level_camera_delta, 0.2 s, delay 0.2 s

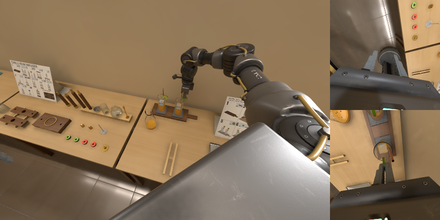R 135 615 616, 0 100 0, 26 0 97, 5. L -568 453 122, 0 100 0, 70 0 71, 42. Base. Head -30 51. Camera 836, 0 78 63, 100 0 0

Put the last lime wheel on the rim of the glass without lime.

R499523501500500500495 L500500500 B500500500
